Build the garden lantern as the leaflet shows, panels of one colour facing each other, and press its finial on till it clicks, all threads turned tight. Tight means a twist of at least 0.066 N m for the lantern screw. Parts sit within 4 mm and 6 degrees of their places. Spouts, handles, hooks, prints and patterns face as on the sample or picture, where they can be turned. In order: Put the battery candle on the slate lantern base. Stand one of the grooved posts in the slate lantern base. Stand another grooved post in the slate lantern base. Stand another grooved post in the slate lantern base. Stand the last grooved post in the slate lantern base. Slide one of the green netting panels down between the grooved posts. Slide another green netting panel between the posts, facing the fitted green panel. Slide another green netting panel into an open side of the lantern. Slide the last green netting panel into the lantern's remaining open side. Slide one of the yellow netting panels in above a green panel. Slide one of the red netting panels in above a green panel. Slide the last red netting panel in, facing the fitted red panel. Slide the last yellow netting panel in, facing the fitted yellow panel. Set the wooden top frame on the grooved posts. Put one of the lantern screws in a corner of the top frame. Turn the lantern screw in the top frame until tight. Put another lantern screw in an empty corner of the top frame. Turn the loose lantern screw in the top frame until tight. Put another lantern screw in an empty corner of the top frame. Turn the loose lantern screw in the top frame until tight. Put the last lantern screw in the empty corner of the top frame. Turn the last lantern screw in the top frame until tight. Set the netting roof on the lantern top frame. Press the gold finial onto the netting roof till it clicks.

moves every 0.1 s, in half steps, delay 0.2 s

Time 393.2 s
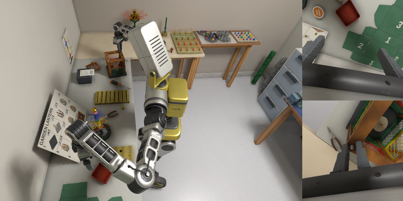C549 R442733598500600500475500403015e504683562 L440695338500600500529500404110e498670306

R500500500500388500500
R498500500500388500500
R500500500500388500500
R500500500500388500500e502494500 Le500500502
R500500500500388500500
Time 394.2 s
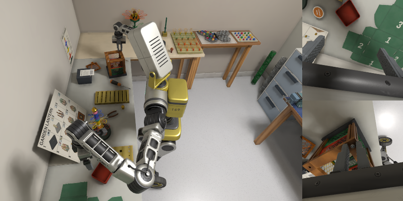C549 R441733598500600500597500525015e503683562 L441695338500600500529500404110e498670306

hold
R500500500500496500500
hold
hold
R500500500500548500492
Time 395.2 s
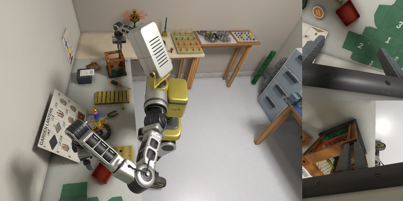C549 R441733598500600500600500490007e504683562 L440695338500600500529500404110e498670306

R500500500500612500500
R500500500500612500500
R500500500500612500500
R500500500498612500500e498494500 Le500502500
R500500500498610500500
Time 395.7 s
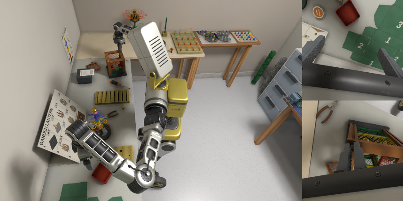C549 R441733598500600500551501414007e504683562 L441695338500600500529500404110e498670306

R500500500500610500500
R500500500500612498500
R500502500500612500500
R500500498500612500500
R500500500498612500500
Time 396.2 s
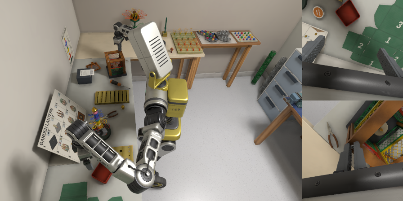C549 R441733598500600500451500413007e504683562 L441695338500600500529500404110e498670306

R500502500498612500500
R500502498500612500500e500496500
R500502498500610500500
R500502500500610500500
R500502500498612500500
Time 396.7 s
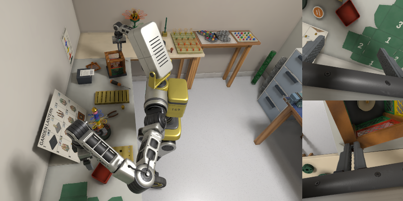C549 R441733598500600500400500508007e504682562 L441695338499600500529500404110e498670306

R500502500498612500500
R500502498500612500500
R500502500500612500500
R500502500500612500500e500494500 Le500500502
R500502500500604500500
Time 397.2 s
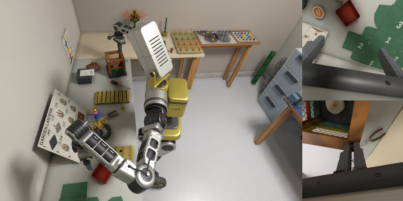C549 R442733598500600500448500585007e504683562 L441695338500600500529500404110e499670306

R498502500500564500500
R500502500498524500500
hold
hold
R500500500500498500509
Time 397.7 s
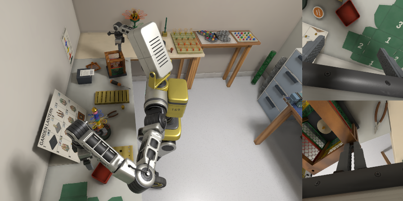C549 R441733598500600500506500600007e504682562 L441695338500600500529500404110e499670306

hold
R500502500
hold
R500500500500494500500
R500500500500456500500
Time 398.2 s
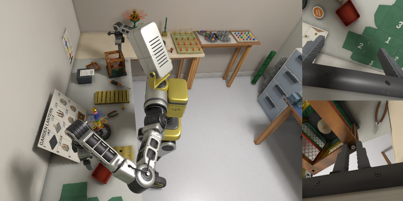C549 R441733598500600500505500600016e504682562 L440695338500600500529500404110e499670306

R500500500500414500500
R500500500500394500500
R498500500500392500500
R500500500500392500500
R500500500500390500500
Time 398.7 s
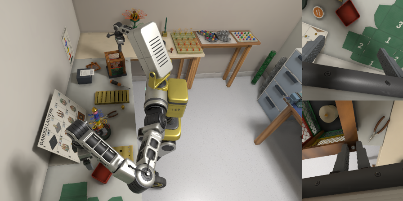C549 R441733598500600500437500578016e504683562 L441695338500600500529500404110e499670306

R500500500500390500500
R500500500500392500500e502496498
R500500500500392500500
R500498500500390502500
R500500500500390500500
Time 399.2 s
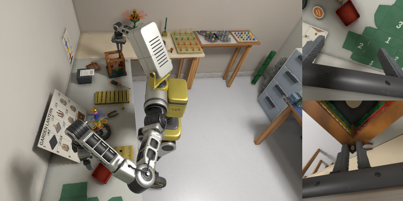C549 R441733598500600500400500498016e504683562 L440695338500600500529500404110e499669306

R500500500500392500500
R500500500500392500500
R500500500500392500500
R500500500500390500500e500494500 Le500502500
R500500500500390500500
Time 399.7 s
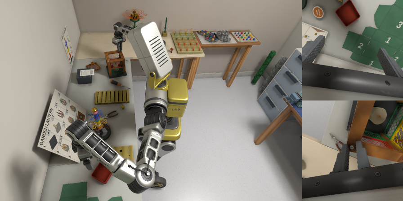C549 R441733598500600500449500414016e504683562 L441695338500600500529500404110e499670306

R498498500500392500500
R500500500500392500500
R500502500500392500500
R500500500500390500500
R500500500500390500500
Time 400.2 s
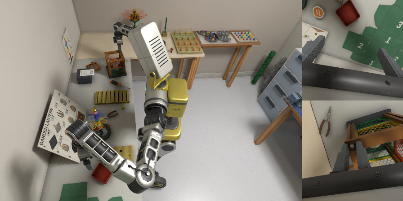C549 R441733598500600500547500411016e504683562 L440695338500600500529500404110e499670306

R500500500500392502500
R500500500500392502500
R500500500500390500500e500494500 Le500502500
R500500500502390500500
R498498500500400500500
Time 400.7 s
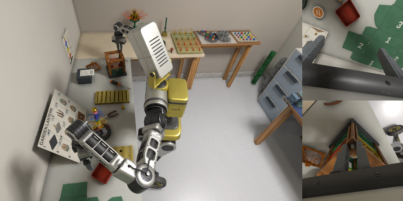C549 R441733598500600500600500493016e504683562 L441695338500600500529500404110e499670306

R500500500500438500500
R500500500500476500500
hold
R500500500
R500500500500502500491
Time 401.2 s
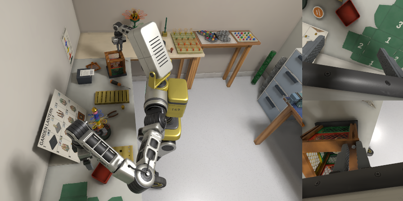C549 R441733598500600500586500550016e503683562 L440695338500600500529500404110e498670306

hold
R500500500500500500500
hold
R500500500500508500500
R500500500500546500500
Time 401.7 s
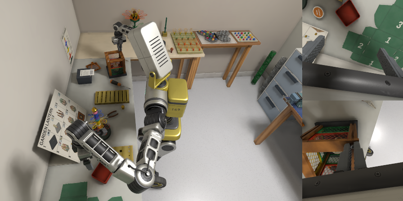C549 R441733598500600500587500550007e503683562 L440695338500600500529500404110e498670306

R500500500500588500500
R500500500500608500500
R500500500500610500500
R500500500500610500500
R500500500500612500500e500496500
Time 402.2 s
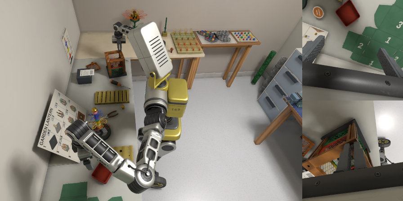C549 R441733598500600500597500478007e504683562 L440695338500600500529500404110e498670306

R500500500500612500500
R500500500500612500500
R502500500500612500500
R500500498498612500500
R500500500498610500500
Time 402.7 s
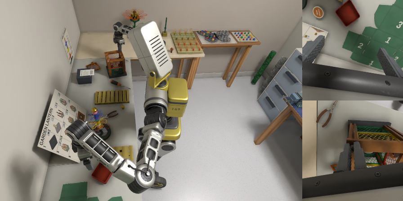C549 R441733598500600501540501408007e504683562 L441695338500600500529500404110e499670306

R500500500500604500500
R500500500500566500500
hold
hold
R500500498500500500500
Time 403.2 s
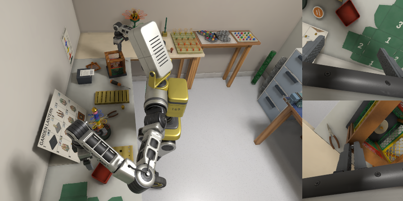C549 R441733598500600500461500408007e504683562 L441695338500600500529500404110e499670306

hold
hold
R500500500498540500500
R500500500498580500500
R500500500500594498500
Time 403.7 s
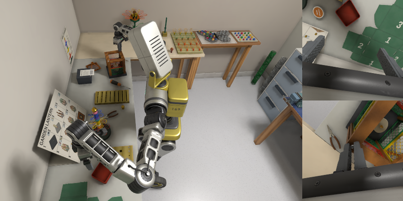C549 R441733598499600500450500413007e504683562 L440695338500600500529500404110e499670306

R500500498500596498500
R500500498500598500500
R500500498500590500500
R500500498500556500500
hold
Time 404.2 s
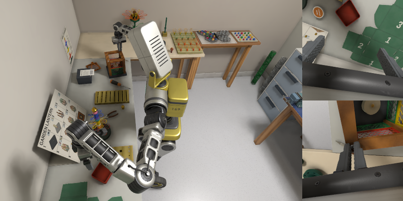C549 R441733598500600500403500475007e504684562 L441695338500600500529500404110e499670306

hold
hold
R498500498500540500500
R498500498498580500500
R500500498498594500500
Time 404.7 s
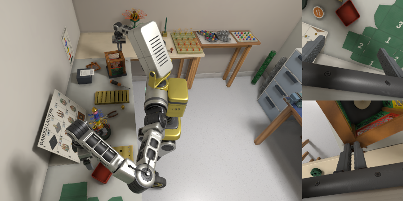C549 R441733598500600500400500495007e504684562 L441695338500600500529500404110e499670306

R500502498500596500500
R500502498500596500500e502494500 Le502500500
R498500498500590500500
R498500498500556500500
R500500498500520500500
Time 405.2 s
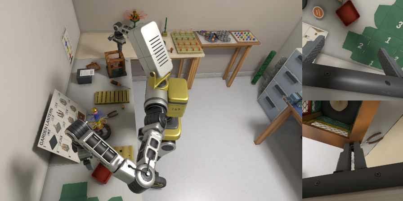C549 R442733598500600500432500574007e504683562 L441695338499600500529500404110e499669306

hold
hold
R498500498498500500508
hold
hold
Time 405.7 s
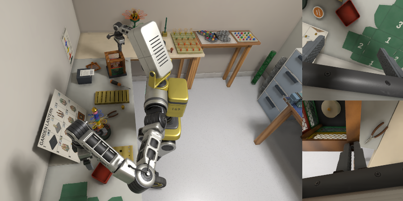C549 R441733598500600500446500584007e503683562 L441695338500600500529500404110e499669306

hold
R502502502500492500500
R502500502500454500500
R500500500500414500500
R500500500500396500500
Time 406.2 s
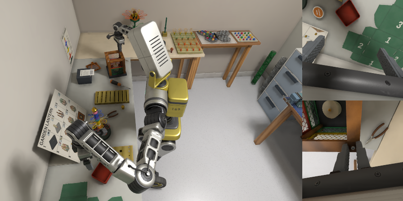C549 R441733598500600500441500581015e503684562 L440695338500600500529500404110e499669306

R500500500500392502500
R500500500500390502500
R500500500500390500500
R500500500500392500500
R500500500500392500500
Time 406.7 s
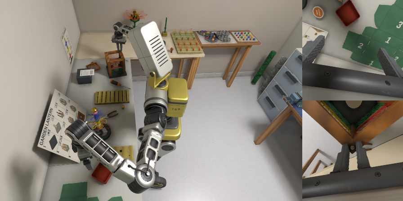C549 R441733598499600500400499496015e504684562 L441695338500600500529500404110e499669306

R500500500502392500500e502494500 Le502500500
R500500500502392500500
R500498500500390500500
R500500500500390500500
R500500500500392500500
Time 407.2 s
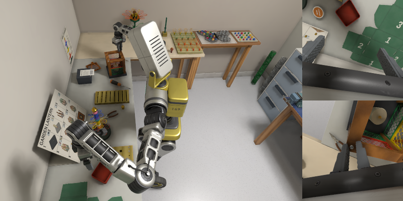C549 R441733598500600500450500413015e504683562 L441695338500600500529500404110e499669306

R500500500500392500500
R500500500500392500500
R500500500500398500500
R500500500500436500500
R500500500500476500500
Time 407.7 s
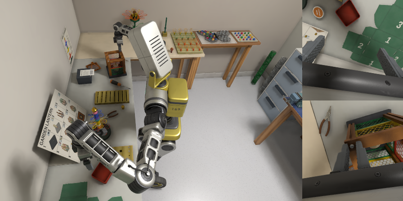C549 R441733598500600500547500412015e504684562 L440695338500600500529500404110e499669306

hold
hold
R500500500500502500492
hold
hold
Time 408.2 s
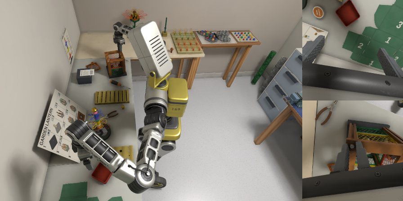C549 R441733598500600500563500422014e504684562 L440695338500600500529500404110e499669306

hold
R500500500500506500500
R500500500500540500497
R500500500500576500500
R500500500500592500500e500494500 Le502500500
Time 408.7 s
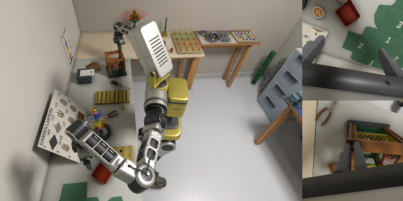C549 R441733598500600500553500415007e504684562 L440695338500600500529500404110e499669306

R500500500500596500500
R500500500500596500500
R500500500500590500500
R500500498500558500500
hold
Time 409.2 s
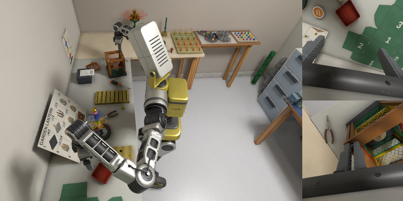C549 R441733598500600500470500405007e504684562 L440695338500600500529500404110e499669306

hold
hold
R500500498498540500500
R500500498498580500500
R500500498500594500500
